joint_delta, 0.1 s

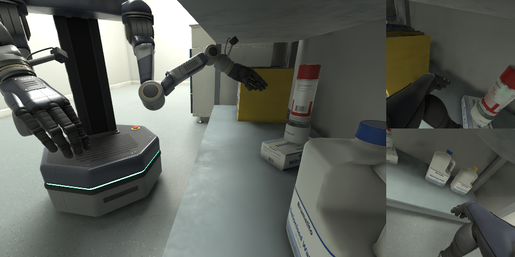R joints -5 24 3 108 17 -92 -14, 503 -114 220, 5 12 -99, 91 40 9, 96, tips 15 -12 123, 21 106 124, 4 106 125, -13 107 122, -28 104 102. L joints -7 39 72 109 -13 -64 32, 435 566 262, 74 9 -66, 12 -99 -1, 96, tips 15 12 123, 21 -105 124, 4 -106 126, -13 -106 122, -28 -104 102. Torso joints 109. Camera 927 -91 374, -78 52 -36, 56 83 -1

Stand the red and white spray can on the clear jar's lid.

L504496503512507484494500t500500500i500499499m500500500r500500500l500499500
